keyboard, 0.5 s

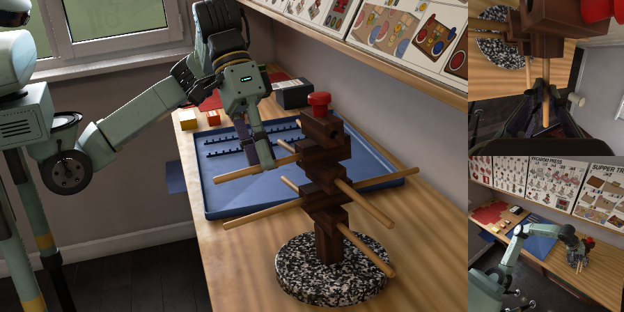R 4 322 723, 19 83 -52, 27 -55 -79, 10. Base. Camera 564, -5 39 92, 99 13 0

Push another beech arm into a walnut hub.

> d4 f2 w1 l2 x10
